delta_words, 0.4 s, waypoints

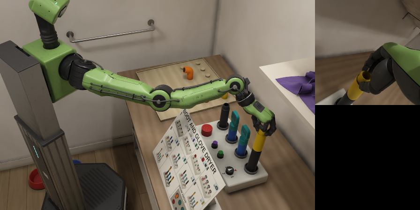R 393 905 858, 16 98 -10, 76 -19 -62, 23, tips 16 25 124, 24 64 125, 6 63 125, -10 42 56. Base. Camera 1187, -1 67 75, 100 2 0

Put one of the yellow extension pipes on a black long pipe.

R left 10 near 13 cw 1 tipleft 2 close 15t500512497i499495499m500495498r500501499
